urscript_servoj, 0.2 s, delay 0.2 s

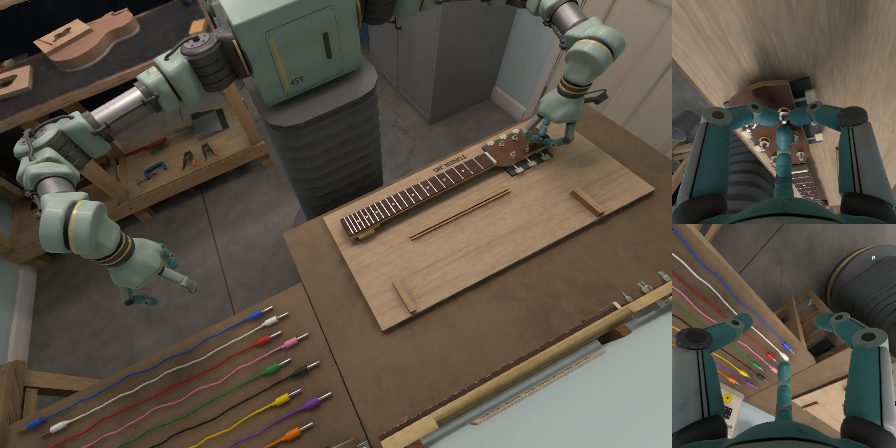R joints 92 77 -85 101 -129 119 52, 420 -483 165, 0 0 -100, -36 93 0, 80, tips 0 -48 147, 42 24 147, -42 24 147. L joints 66 74 -71 94 -125 104 -1, 430 477 57, -3 -7 -100, 98 21 -4, 13, tips 0 15 133, 12 -7 133, -12 -7 133. Torso joints 396. Base. Camera 825 -177 739, -53 9 -84, 41 90 -16
servoj([1.6060, 1.3450, -1.4775, 1.7558, -2.2492, 2.0822, 0.9081]) # right
rq_move(111) # right
set_thumb([0.000, -0.048, 0.147]) # right
set_index([0.042, 0.024, 0.147]) # right
set_middle([-0.042, 0.024, 0.147]) # right
servoj([1.1520, 1.2861, -1.2462, 1.6441, -2.1827, 1.8131, -0.0220]) # left
rq_move(232) # left
set_thumb([0.000, 0.015, 0.133]) # left
set_index([0.012, -0.007, 0.133]) # left
set_middle([-0.012, -0.007, 0.133]) # left
set_torso([0.396])
set_base([0.000, 0.000, 0.0000])

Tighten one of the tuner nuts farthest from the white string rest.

rq_move(112) # right
servoj([1.1302, 1.2760, -1.2442, 1.6029, -2.1473, 1.7919, -0.0474]) # left
rq_move(255) # left
set_thumb([0.000, 0.010, 0.133]) # left
set_index([0.008, -0.005, 0.133]) # left
set_middle([-0.008, -0.005, 0.133]) # left
set_base([0.000, 0.000, -0.0004])
